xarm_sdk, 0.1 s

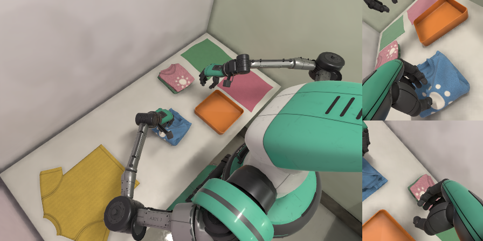R 425 -243 189, 1 0 -100, 97 26 1, 21, tips 15 28 125, 21 64 125, 4 64 125, -13 65 122, -28 67 109. L 435 19 85, -1 2 -100, -10 100 2, 27, tips 15 -26 124, 21 -68 126, 4 -68 125, -13 -68 121, -27 -70 110. Base. Camera 140 344 992, 26 -39 -88, -71 -69 10
right.set_servo_cartesian([425.3, -242.8, 188.5, 179.4, 0.3, 105.1])
right.set_gripper_position(185)
right.move_thumb(15.0, 28.4, 124.6)
right.move_index(20.8, 64.3, 125.1)
right.move_middle(3.9, 64.4, 125.1)
right.move_ring(-12.7, 64.9, 121.9)
right.move_little(-27.8, 67.1, 109.4)
left.set_servo_cartesian([435.1, 18.9, 84.6, 178.9, -0.3, -174.5])
left.set_gripper_position(240)
left.move_thumb(14.9, -25.8, 124.2)
left.move_index(21.1, -67.8, 125.5)
left.move_middle(3.8, -68.1, 125.2)
left.move_ring(-12.8, -68.3, 121.4)
left.move_little(-27.5, -69.8, 109.5)
base.move(0.0, 0.0, 0.0)

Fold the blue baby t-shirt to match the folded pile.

right.set_servo_cartesian([438.3, -260.9, 193.2, 179.9, 0.2, 98.1])
right.set_gripper_position(184)
right.move_thumb(15.2, 28.2, 124.5)
right.move_index(20.8, 64.4, 125.1)
right.move_middle(4.0, 65.0, 125.2)
right.move_little(-27.3, 67.7, 109.7)
left.set_servo_cartesian([430.3, 19.7, 72.3, 179.5, -0.3, -174.4])
left.move_thumb(15.1, -25.7, 124.2)
left.move_index(21.1, -67.9, 125.5)
left.move_middle(3.8, -68.1, 125.1)
left.move_ring(-12.7, -67.9, 121.3)
left.move_little(-27.4, -70.0, 109.5)
base.move(0.1, 0.2, 0.0)
